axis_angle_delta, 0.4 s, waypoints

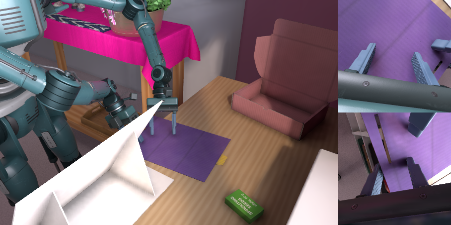R 392 74 0, 51 -11 -86, 83 -19 52, 44. L 480 128 17, 20 -59 -78, -95 -31 -1, 67. Base. Camera 750 -733 674, -23 81 -54, 96 28 0

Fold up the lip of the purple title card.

right position: -0.3 0.1 2.2; rotation: 0.24 0.96 0.15 0.8; gripper: 3.1
left position: -0.7 0.2 -1.0; rotation: 0.68 0.50 -0.54 1.3; gripper: 6.8
base: 0.0 0.0 0.0
